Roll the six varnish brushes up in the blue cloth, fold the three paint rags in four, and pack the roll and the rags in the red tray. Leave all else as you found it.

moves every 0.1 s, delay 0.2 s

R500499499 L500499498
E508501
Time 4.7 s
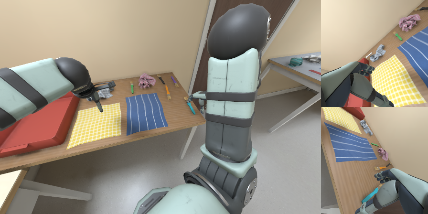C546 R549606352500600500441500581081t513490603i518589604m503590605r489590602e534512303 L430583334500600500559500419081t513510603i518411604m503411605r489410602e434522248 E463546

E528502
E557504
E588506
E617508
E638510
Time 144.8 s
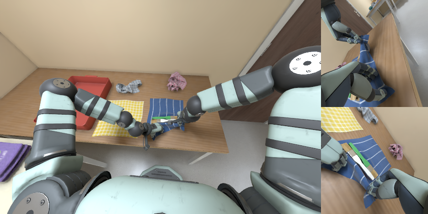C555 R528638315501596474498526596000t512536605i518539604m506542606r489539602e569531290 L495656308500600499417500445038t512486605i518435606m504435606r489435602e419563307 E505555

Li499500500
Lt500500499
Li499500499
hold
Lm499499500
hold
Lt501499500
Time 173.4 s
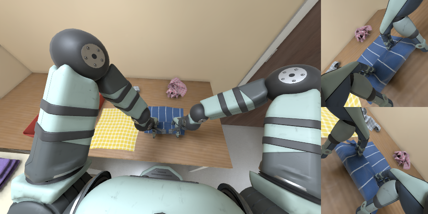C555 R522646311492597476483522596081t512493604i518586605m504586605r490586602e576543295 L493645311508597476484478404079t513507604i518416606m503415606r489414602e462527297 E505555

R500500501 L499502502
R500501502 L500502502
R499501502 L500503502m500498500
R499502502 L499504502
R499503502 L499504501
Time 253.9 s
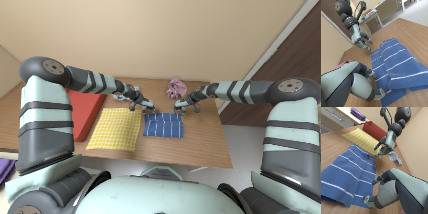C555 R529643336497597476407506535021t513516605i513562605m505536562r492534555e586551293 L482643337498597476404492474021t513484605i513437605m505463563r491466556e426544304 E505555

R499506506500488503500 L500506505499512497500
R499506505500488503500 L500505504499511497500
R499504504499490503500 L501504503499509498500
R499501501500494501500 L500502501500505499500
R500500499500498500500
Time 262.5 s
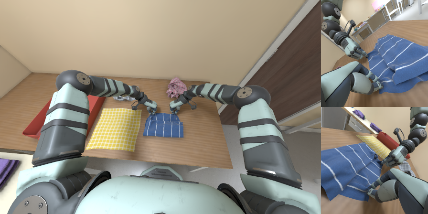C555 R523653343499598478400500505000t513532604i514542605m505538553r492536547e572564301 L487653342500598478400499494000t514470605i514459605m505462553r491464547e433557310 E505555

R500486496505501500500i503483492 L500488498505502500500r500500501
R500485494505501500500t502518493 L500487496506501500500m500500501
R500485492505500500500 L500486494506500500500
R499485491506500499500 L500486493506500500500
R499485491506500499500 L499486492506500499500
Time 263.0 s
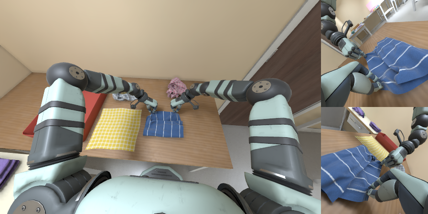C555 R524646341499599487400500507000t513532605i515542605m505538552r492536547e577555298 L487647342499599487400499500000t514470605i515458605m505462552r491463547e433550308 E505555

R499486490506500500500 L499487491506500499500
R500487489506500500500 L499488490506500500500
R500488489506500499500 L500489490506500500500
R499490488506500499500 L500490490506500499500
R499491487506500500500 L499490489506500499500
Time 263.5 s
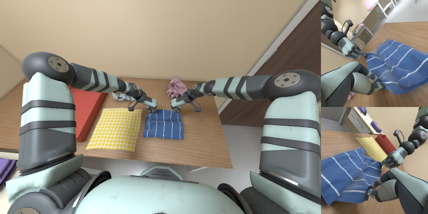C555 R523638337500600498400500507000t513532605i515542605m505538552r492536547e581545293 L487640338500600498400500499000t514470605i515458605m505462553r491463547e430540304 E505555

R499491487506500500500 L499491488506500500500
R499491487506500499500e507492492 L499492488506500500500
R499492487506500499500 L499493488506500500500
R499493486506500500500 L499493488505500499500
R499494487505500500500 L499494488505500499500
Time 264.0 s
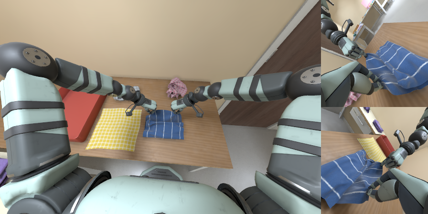C555 R523633331501600510400500507000t513532605i515542605m505538552r492536547e584538288 L487635333500600510400501499000t514470605i515458605m505462553r491463547e427533300 E505555

R499495487504500499500 L499495488505500500500
R499496488504500499500 L499495488505500500500
R499497491503500500500 L499497491
L500498496
hold
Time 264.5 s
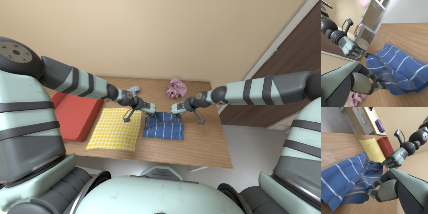C555 R522630325502598519400501507000t513532605i515542605m505538552r492536547e587534284 L486632327501598520400501499000t514470605i515458605m505462553r491463547e425529296 E505555

hold
L500500499
hold
R500499498501500500500
R500498497 L500498497
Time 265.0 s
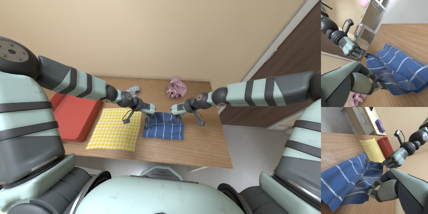C555 R522630324502598520400500507000t513532605i515542605m505538552r492536547e587534284 L486631327501598520400502499000t514470605i515458605m505462553r491463547e424529295 E505555

R500497496 L499497496
R501496495 L499496495
R501495495 L499496495
R500495495 L499495495
R500496494 L499495494
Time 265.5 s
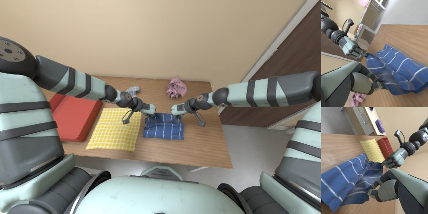C555 R522629323502598521400500507000t513532605i515542605m505538552r492536547e588533283 L486631325501598520400502499000t514470605i515458605m505462553r491463547e424528294 E505555

R500496494 L499496494
R500495495 L499496495
R500496495 L499496495
R500497495 L500496495
hold
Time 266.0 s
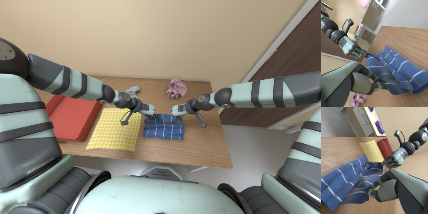C555 R522626321502598521400500507000t513532605i515542605m505538552r492536547e589531281 L485628323501598520400502499000t514470605i515458605m505462553r491463547e423526293 E505555

hold
R500499499
hold
hold
R500497498 L499498498
R500496496 L499496496
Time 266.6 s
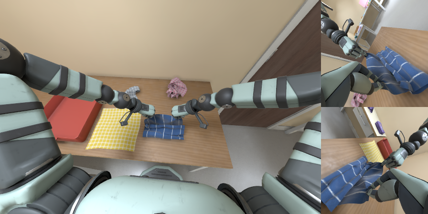C555 R522626320502598521400500507000t513532605i515542605m505538552r492536547e589530280 L485628322501598520400502499000t514470605i515458605m505462553r491463547e423525292 E505555

R500495495 L500495495
R500495495 L500495495e496500497
R499495495 L500495495
R499495496 L499495495
R500495496 L499495496
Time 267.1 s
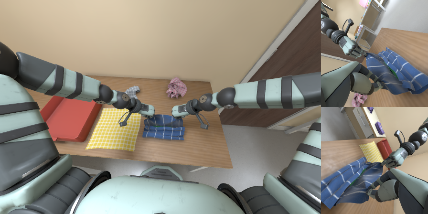C555 R522624318502598521400500507000t513532605i515542605m505538552r492536547e589529279 L485626321501598520400502499000t514470605i515458605m505462553r491463547e421524290 E505555

R500496496 L500496496
R500497497 L500497497
hold
hold
hold
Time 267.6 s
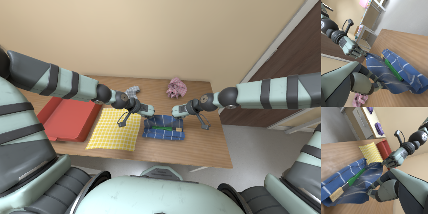C555 R522622317502598521400500507000t513532605i515542605m505538552r492536547e590527277 L485624319501598520400502499000t514470605i515458605m505462553r491463547e421522288 E505555

hold
R500498497 L500498497
R500496494 L500496495
R499495493 L500495494501500500500
R499495493 L499495493
R499495493 L499495492
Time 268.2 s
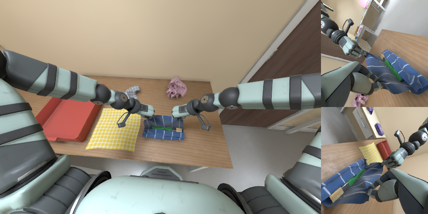C555 R522621315502598521400500507000t513532605i515542605m505538552r492536547e590527276 L485623318501598520400502499000t514470605i515458605m505462553r491463547e420522287 E505555

R500495493 L499495493
R500495493 L499495493
R500495492 L500495492
R499494493 L500495492
R499495493 L499495493
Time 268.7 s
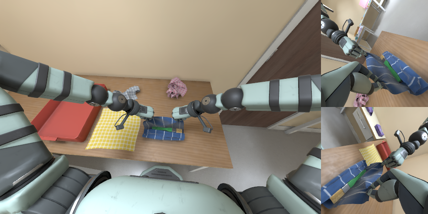C555 R522618312502598521400500507000t513532605i515542605m505538552r492536547e591525274 L485620315501598521400502499000t514470605i515458605m505462553r491463547e419520285 E505555

R499496493 L499496494
R499496495 L500496495
R500497497
L500499498
hold
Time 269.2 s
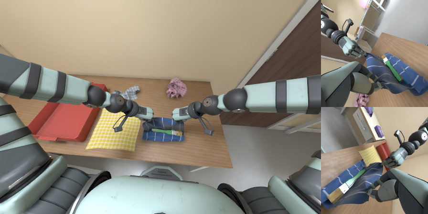C555 R521616310502598521400500507000t513532605i515542605m505538552r492536547e591523272 L484618312501598521400502499000t514470605i515458605m505462553r491463547e418518282 E505555

hold
hold
hold
hold
R500499500 L500499500 B499500500
R500499503 L500499503 B497500500
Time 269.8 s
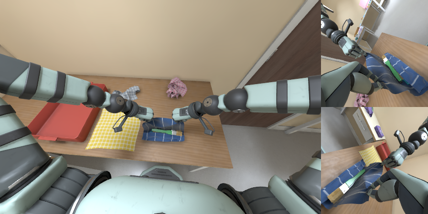C555 R522616309502598521400500507000t513532605i515542605m505538552r492536547e591523272 L484618312501598521400502499000t514470605i515458605m505462553r491463547e418518282 E505555

R500499505 L501499505 B494500500
R500499507 L501499507 B491500500
R501499509 L501499509 B489500500
R501499510 L501499510 B487500500
R501499512 L501500512 B486500500
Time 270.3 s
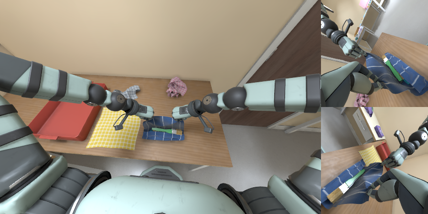C555 R522616312502598521400500507000t513532605i515542605m505538552r492536547e591523272 L485618314501598520400502499000t514470605i515458605m505462553r491463547e419518282 E505555

R501500514 L501500513 B486500500
R501500514 L501499514 B486500499
R501499514 L501499514 B485500499
R501499513 L501499513 B486500500
R501499511 L501499511 B487500500
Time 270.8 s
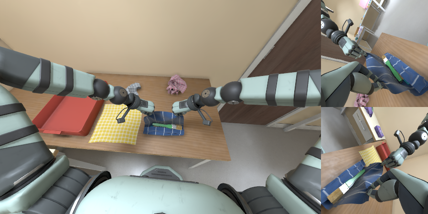C555 R522616319502598521400500507000t513532605i515542605m505538552r492536547e589525275 L485618322501598520400501499000t514470605i515458605m505462553r491463547e421520286 E505555

R501499510 L501499510 B489500500
R501500508 L501500509 B490500500
R501500506 L500500507 B493500500
R501499504 L500500504 B495500500
R500499502
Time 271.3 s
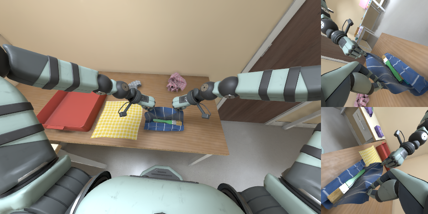C555 R523616326502598521400500507000t513532605i515542605m505538552r492536547e588526278 L486618329501598521400502499000t514470605i515458605m505462553r491463547e422521288 E505555

hold
L500499499
hold
hold
R500498496 L500498496
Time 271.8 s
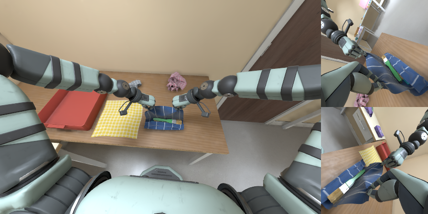C555 R523616327502598521400500507000t513532605i515542605m505538552r492536547e587526278 L486618330501598521400502499000t514470605i515458605m505462553r491463547e423522288 E505555

R500496495 L500496495
R500495494 L499495494
R499495493 L499495494
R499495493 L500495493
R500495493 L500495493
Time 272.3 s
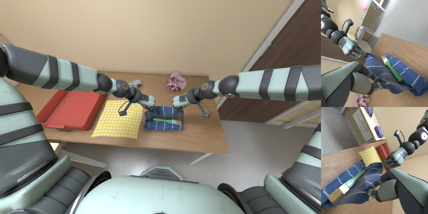C555 R523615326502598521400500507000t513532605i515542605m505538552r492536547e588525277 L486617328501598521400502499000t514470605i515458605m505462553r491463547e422520287 E505555

R500495493 L499495493
R500495493 L499495493
R499495493 L500495493
R499495494 L500495494
R500496494 L499495494
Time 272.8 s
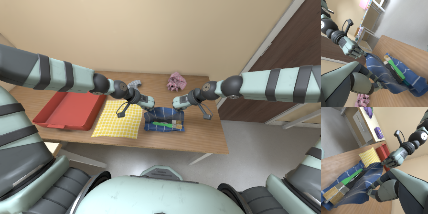C555 R523613323502598521400500507000t513532605i515542605m505538552r492536547e589523274 L485615325501598521400502499000t514470605i515458605m505462553r491463547e421518284 E505555

R500496495 L499496495
R500497497
L500499498
hold
hold
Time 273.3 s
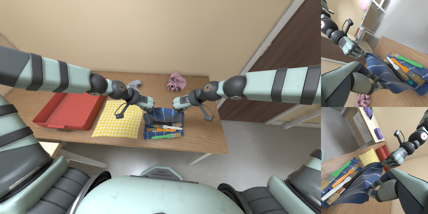C555 R522611321502598521400500507000t513532605i515542605m505538552r492536547e589522273 L485613323501598521400502499000t514470605i515458605m505462553r491463547e420517282 E505555

hold
hold
hold
hold
hold
